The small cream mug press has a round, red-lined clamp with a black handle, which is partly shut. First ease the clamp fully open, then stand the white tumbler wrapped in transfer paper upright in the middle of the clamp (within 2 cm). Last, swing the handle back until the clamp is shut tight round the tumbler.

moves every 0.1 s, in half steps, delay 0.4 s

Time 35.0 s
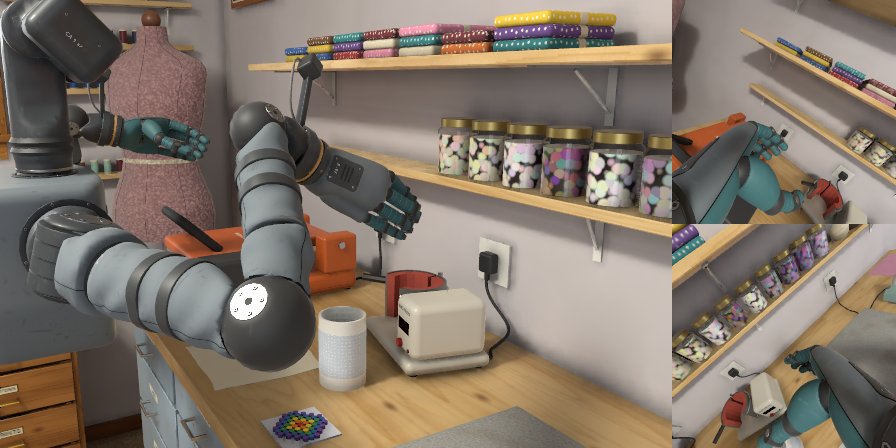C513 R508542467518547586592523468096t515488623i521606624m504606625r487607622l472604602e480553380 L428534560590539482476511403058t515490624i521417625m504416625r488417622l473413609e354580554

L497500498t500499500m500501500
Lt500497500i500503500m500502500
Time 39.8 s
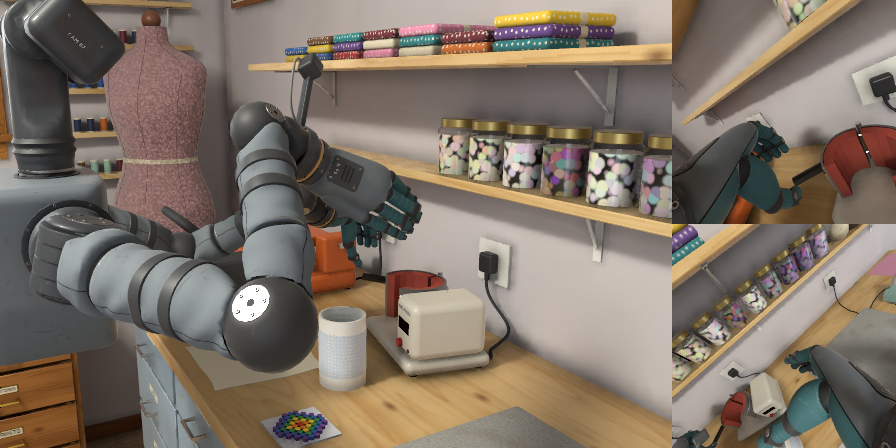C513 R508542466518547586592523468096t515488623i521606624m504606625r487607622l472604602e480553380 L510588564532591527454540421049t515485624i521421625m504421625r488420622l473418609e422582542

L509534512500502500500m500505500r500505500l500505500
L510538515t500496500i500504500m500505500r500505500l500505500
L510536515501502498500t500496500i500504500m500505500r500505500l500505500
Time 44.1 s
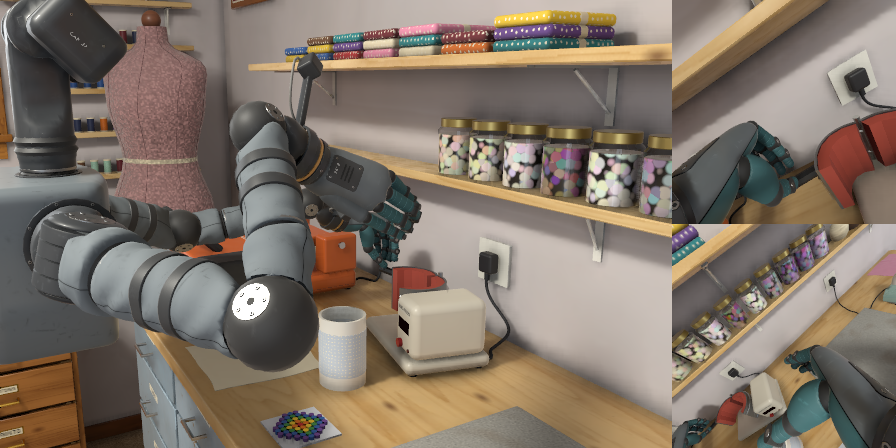C513 R508542466518547586592523468096t515488623i521606624m504606625r487607622l472604602e480553379 L524594582543590510423542452009t515472624i521447624m504449624r487451622l472450609e419572550

L465500402486496504500t500518500i500481500m500481501r501485500l499479499
L466502401486496504500t500518500i500482500m500480500r500481499l500482498
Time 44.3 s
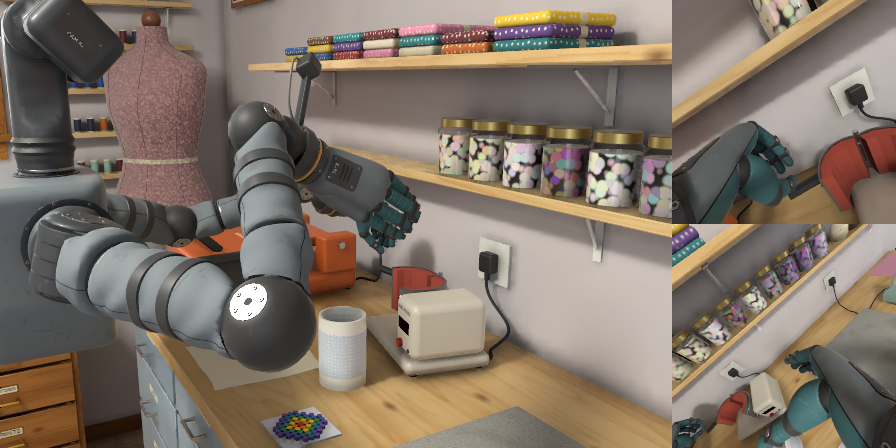C513 R508542466518547586592523468096t515488623i521606624m504606625r487607622l472604602e480553379 L521587577542590508423540451012t515472624i521444625m504446625r487448621l472446609e418572552

L465504402486496504500t500517500i500482500m500481500r500481499l501485496
L466504401486496504500t500515499i500486500m500482500r500483499l501488495e512514484
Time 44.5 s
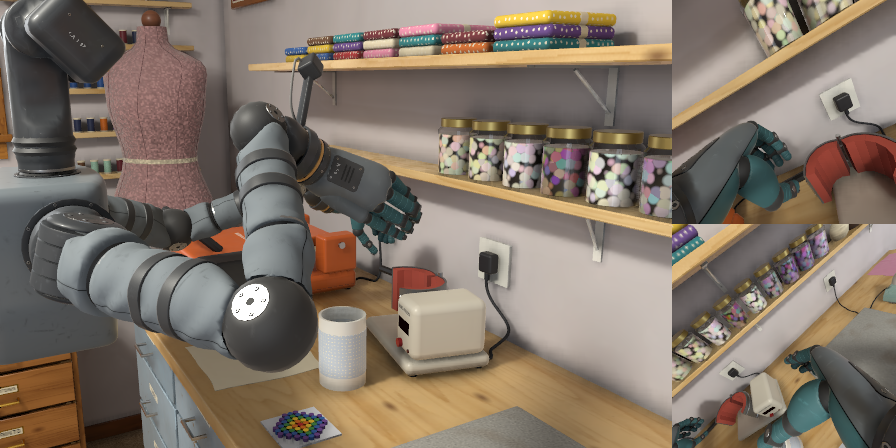C513 R508542466518547586592523468096t515488623i521606624m504606625r487607622l472604602e480553379 L518584567542591505424538448033t515481624i521431626m504433625r487432622l472431610e416574552

L466502401486496504500r500489500l501491496
L466500401486496504500t500503499i500494499r500493500
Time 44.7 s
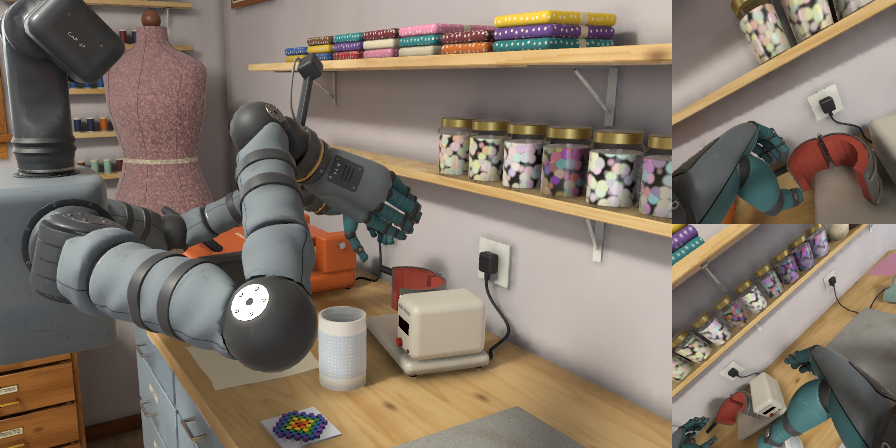C513 R508542466518547586592523468096t515488623i521606624m504606625r487607622l472604602e480553379 L514584557541591501424535445056t515491624i521419626m504420625r488420622l471419610e415577551

L466504401486496504500
L468508404486496504500t500499500l500499500
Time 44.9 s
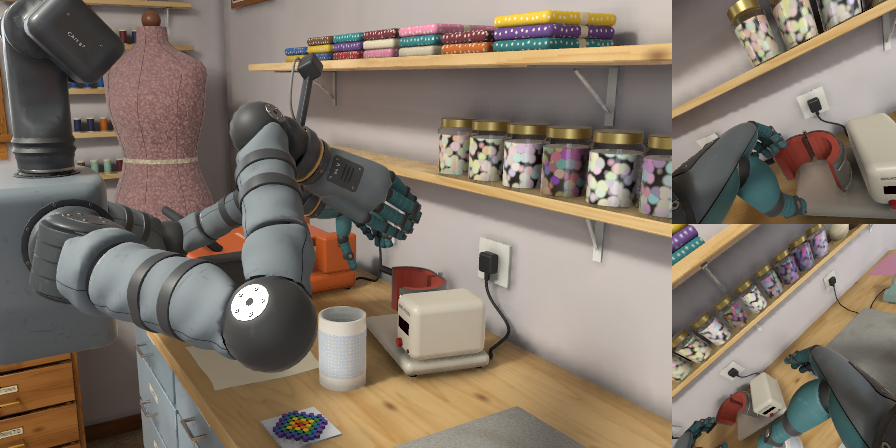C513 R508542466518547586592523468096t515488623i521606624m504606625r487607622l472604602e480553379 L511584546541591498425532442080t515503625i521408626m504408625r488408622l472408608e415579550

L470520413486496504500l500499500
L473528424489496503500l500498499
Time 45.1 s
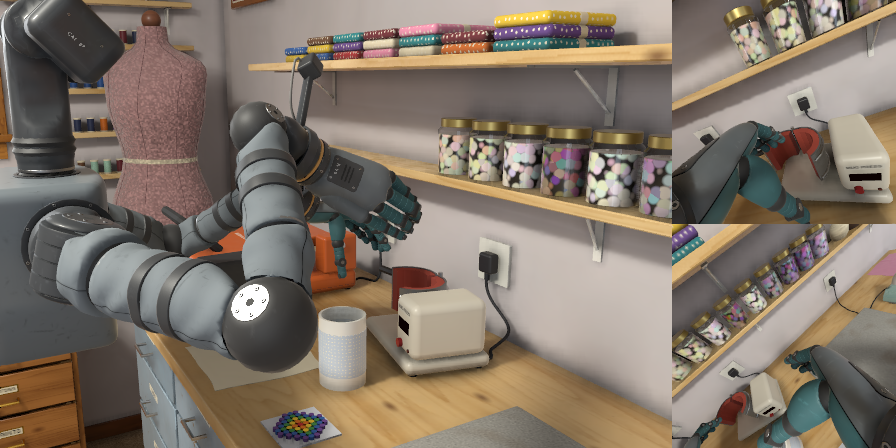C513 R508542466518547586592523468096t515488623i521606624m504606625r487607622l472604602e480553380 L507583535540591494426529439096t515510624i521400626m504398626r488399621l472401605e416581548

L478526443492498502500
L486520461495500501500
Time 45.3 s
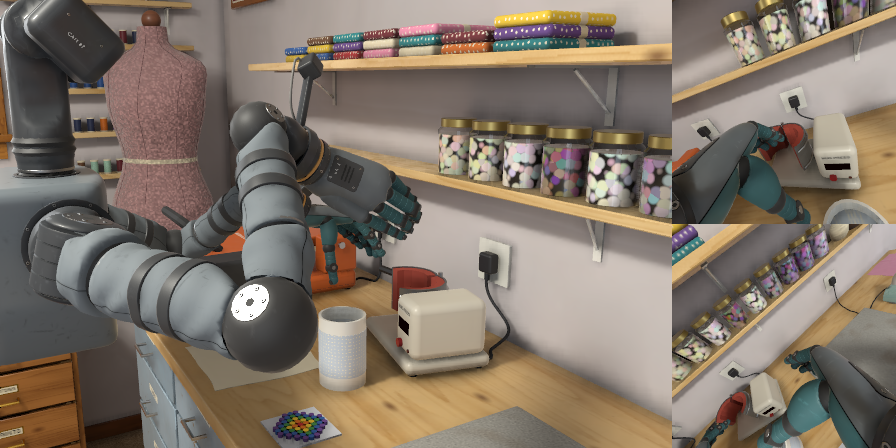C513 R508542466518547586592523468096t515488623i521606624m504606625r487607622l472604602e480553380 L504583524540591490427525436096t515511623i521397625m504397626r488396622l473399604e419583545

L492510482
L494502494499500502500
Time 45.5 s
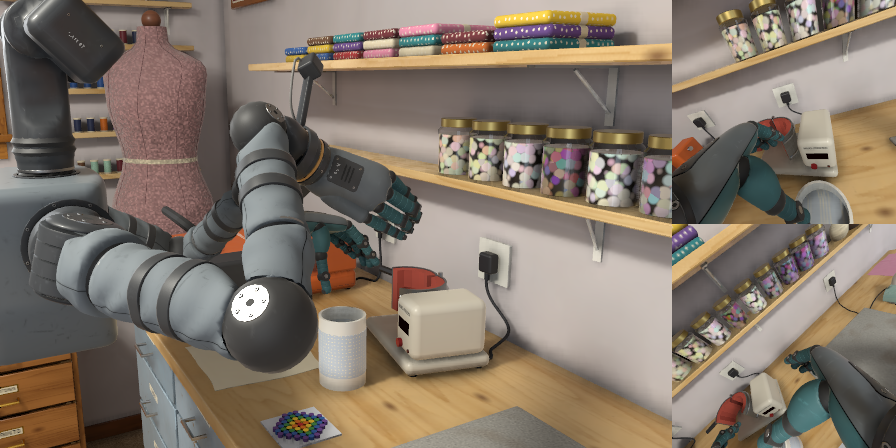C513 R508542466518547586592523468096t515488623i521606624m504606625r487607622l472604602e480553380 L501585514539591486428521434096t515510623i521396625m504397626r488396622l472398604e421585540

L496500500
hold
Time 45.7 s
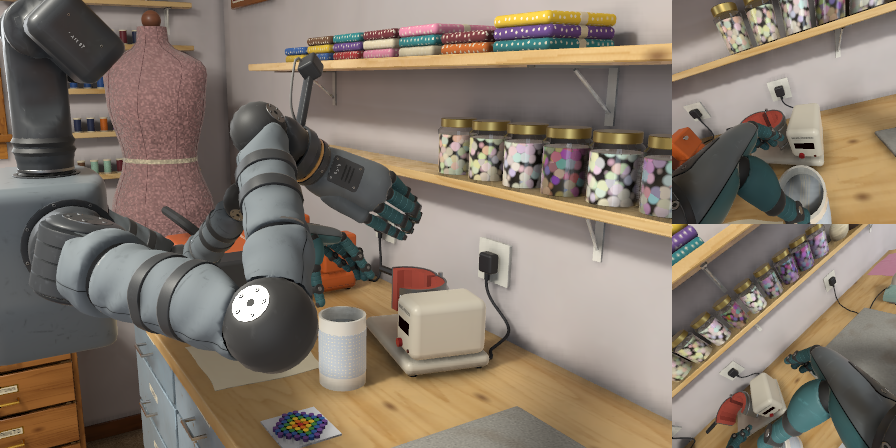C513 R508542466518547586592523468096t515488623i521606624m504606625r487607622l472604602e480553380 L498588507539591484429519432096t515510623i521396625m504397626r488396622l473398604e422588537

hold
hold
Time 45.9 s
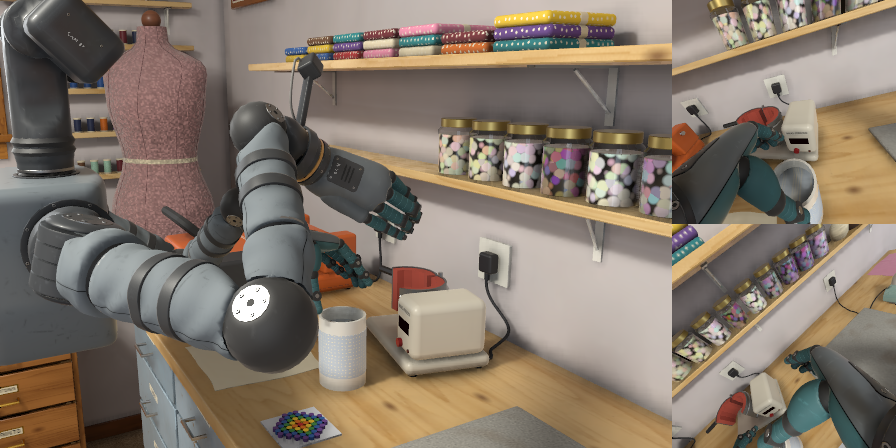C513 R508542466518547586592523468096t515488623i521606624m504606625r487607622l472604602e480553380 L498589504539591483429518432096t515510623i521396625m504397626r488396622l473398603e422589536

L499500502
L500504504
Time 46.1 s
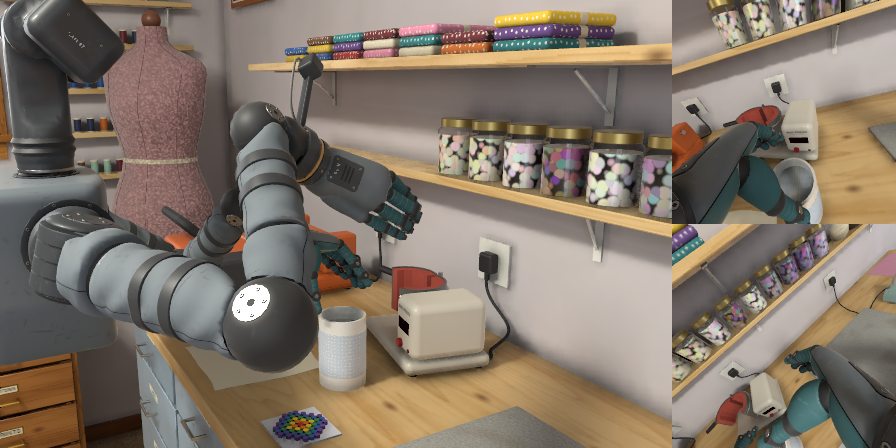C513 R508542466518547586592523468096t515488623i521606624m504606625r487607622l472604602e480553380 L497589504538591483429517432096t515510623i521396625m504397626r488396622l473398603e422589535

hold
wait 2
L497518501e490504506
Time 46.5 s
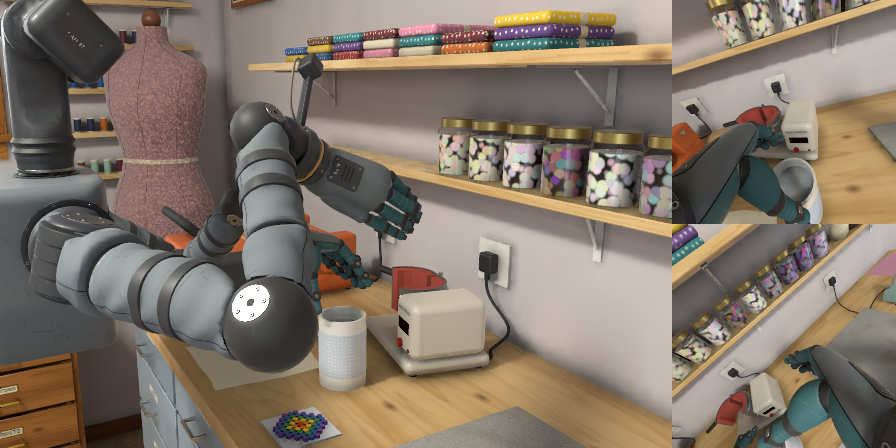C513 R508542466518547586592523468096t515488623i521606624m504606625r487607622l472604602e480553380 L498590504538591483429517432096t515510623i521396625m504397626r488396622l473398603e422589535

L496538502e480512507
L496544502e477520503
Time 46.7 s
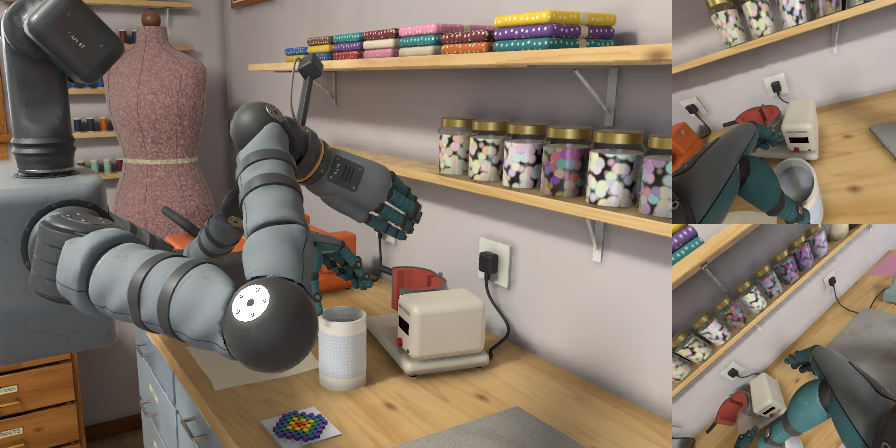C513 R508542466518547586592523468096t515488623i521606624m504606625r487607622l472604602e480553380 L498590505538591483429517432096t515510623i521396625m504397626r488396622l473398603e422589536

L497542501e481520500
L497534501
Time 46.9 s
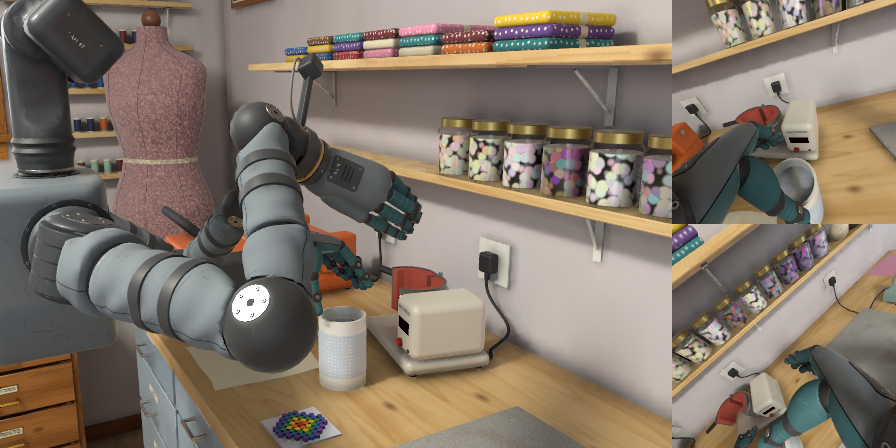C513 R508542466518547586592523468096t515488623i521606624m504606625r487607622l472604602e480553380 L498590505538591483429517432096t515510623i521396625m504397626r488396622l473398603e422589536

L497522501
L497508501
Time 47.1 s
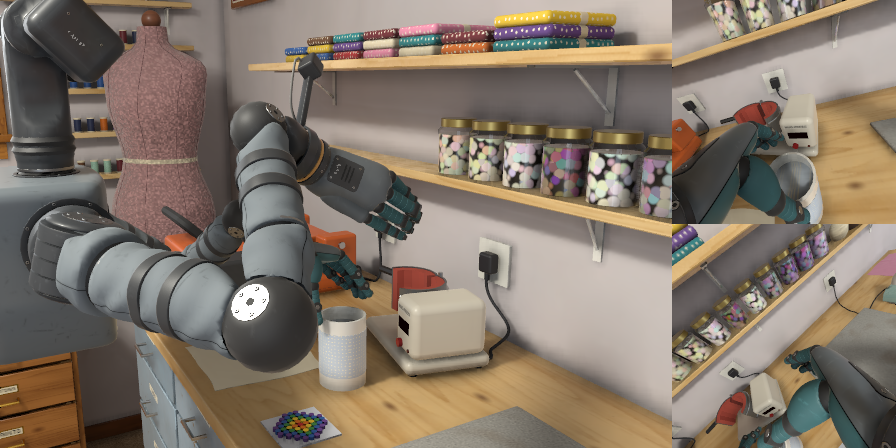C513 R508542466518547586592523468096t515488623i521606624m504606625r487607622l472604602e480553379 L498596505538591483429517432096t515510623i521396625m504397626r488396622l473398603e420590536

L496502500
hold
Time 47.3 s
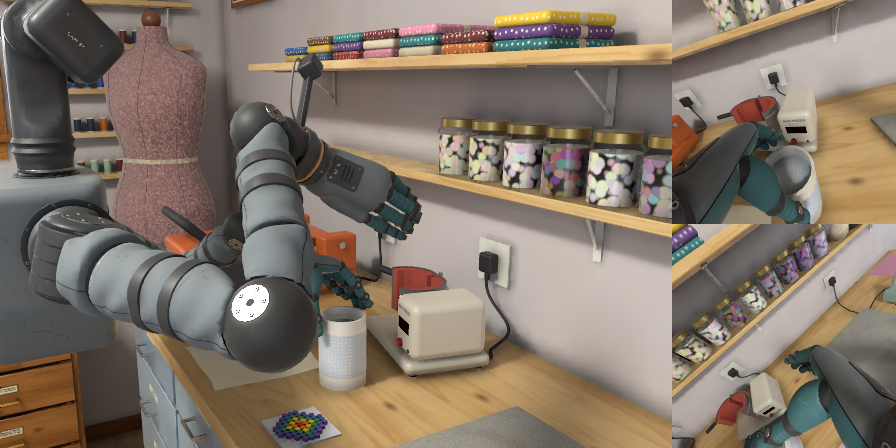C513 R508542466518547586592523468096t515488623i521606624m504606625r487607622l472604602e480553380 L498600505538591483429517432096t515510623i521396625m504397626r488396622l473398603e418593536

hold
Lt500493501i500504501m500502500r500503500l500502501
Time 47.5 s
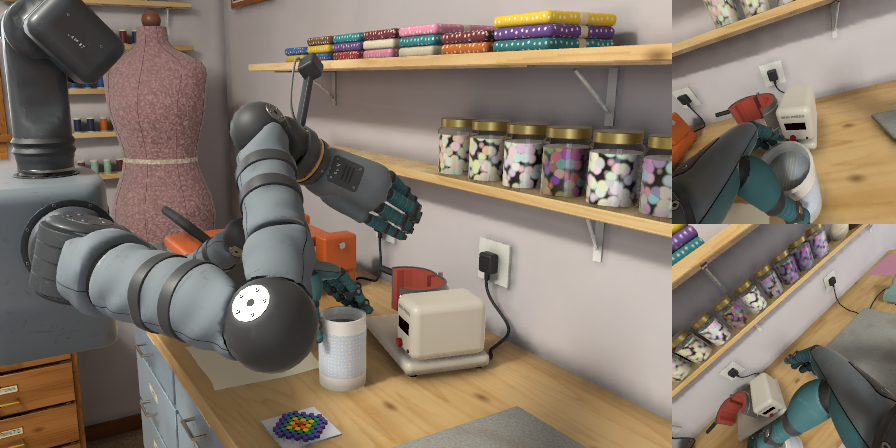C513 R508542466518547586592523468096t515488623i521606624m504606625r487607622l472604602e480553380 L498602505538591483429517432096t515510623i521396625m504397626r488396622l473398603e416594536

Lt500488501i500510501m500508500r500509500l500507503
Lt500485501i500513501m500511500r500512500l500510505
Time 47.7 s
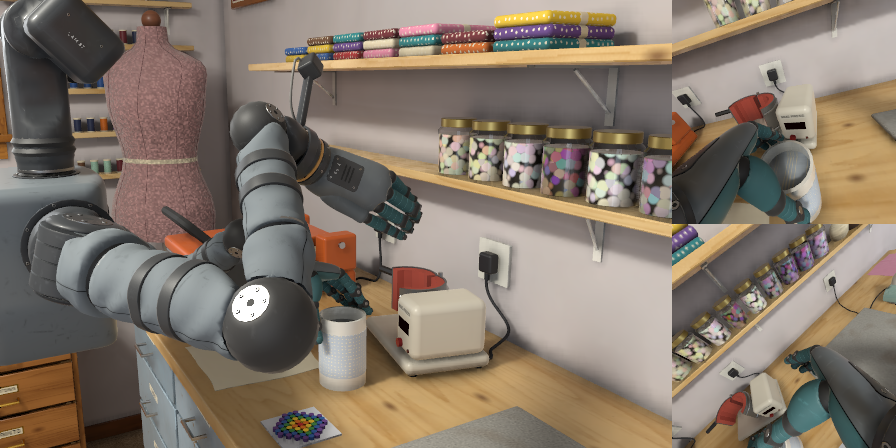C513 R508542466518547586592523468096t515488623i521606624m504606625r487607622l472604602e480553380 L498602505538591483429517432096t515510623i521396625m504397626r488396622l473398603e416594536

Lt500493500i500510500m500511500r500512500l499505502
Lt500499500i500498500m500499500r500504500
Lt500489501i500501501m500499500
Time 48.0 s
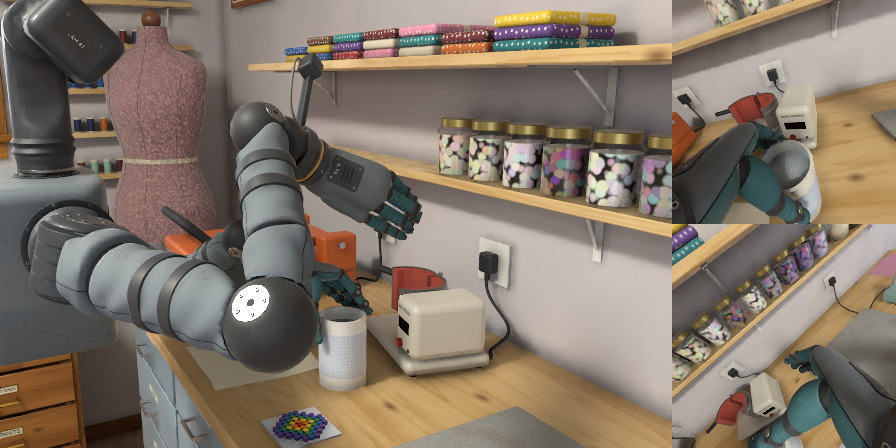C513 R508542466518547586592523468096t515488623i521606624m504606625r487607622l472604602e480553380 L498602505538591483429517432096t515509624i521397625m504397626r488396622l473399604e416594536

Lt501477500i500507501m500501500
Lt501469498i500514501m500506500
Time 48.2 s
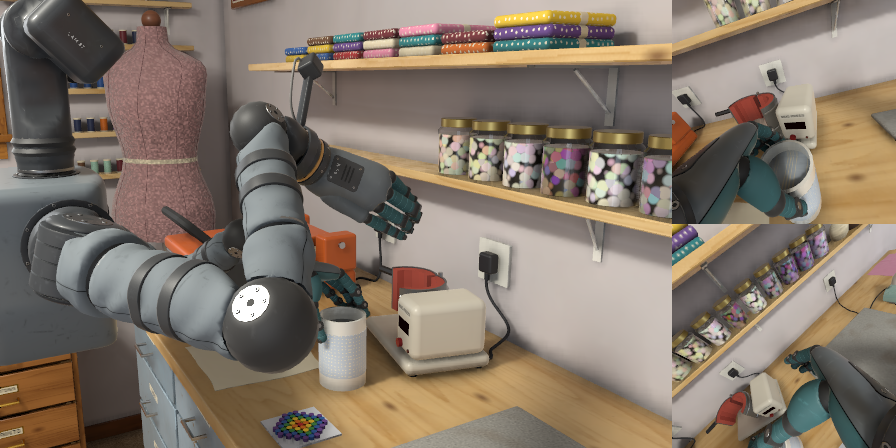C513 R508542466518547586592523468096t515488623i521606624m504606625r487607622l472604602e480553380 L498602505538591483429517432080t516500624i521406626m504403626r488404622l473406607e416594536

L499496502t501473498i500515501
L499480502t501473497i499520500m500507499r500503500l500502501
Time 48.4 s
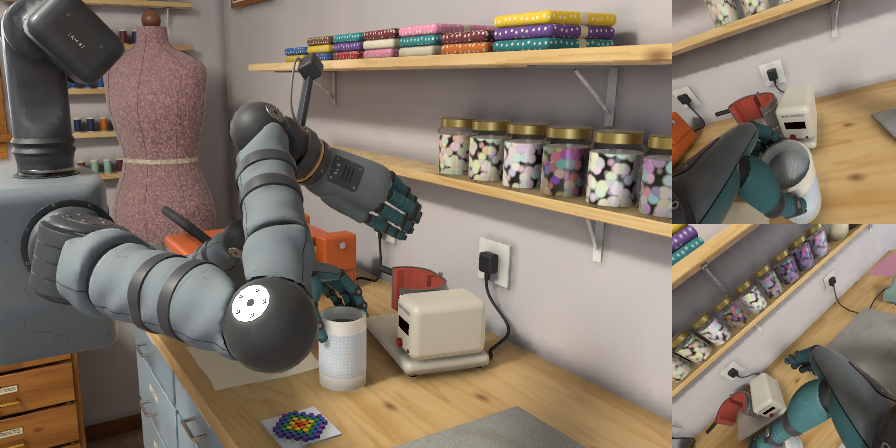C513 R508542466518547586592523468096t515488623i521606624m504606625r487607622l472604602e480553380 L498602505538591483429517432077t515500624i521407626m504408626r488409622l472407608e416594536

L498460503t502473497
L498442515m500507499
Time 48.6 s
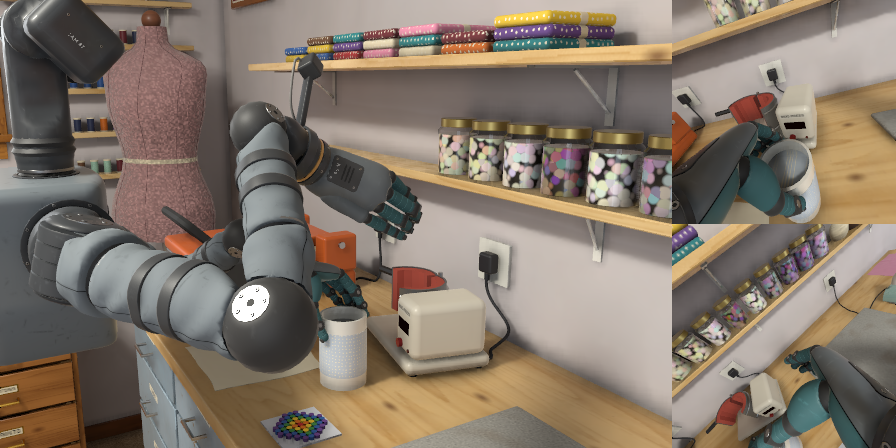C513 R508542466518547586592523468096t515488623i521606624m504606625r487607622l472604602e480553380 L498602505538591483429517432075t515496625i521405626m504406626r488408622l472407607e416594536

L501436531500502500500t504472497
L507454560500504500500
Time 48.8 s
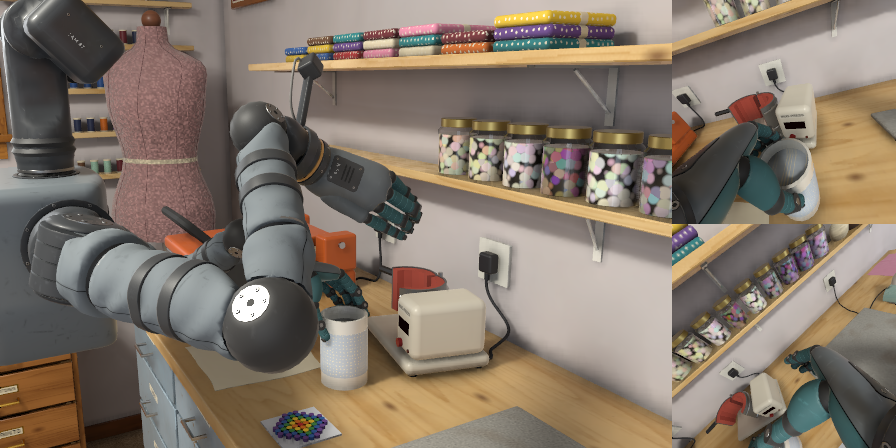C513 R508542466518547586592523468096t515488623i521606624m504606625r487607622l472604602e480553380 L498602505538591483429517432073t515494625i521405626m504407626r488408622l472407607e416594536

L510478585501506498500e474478545
L512490593499506497500e466480545
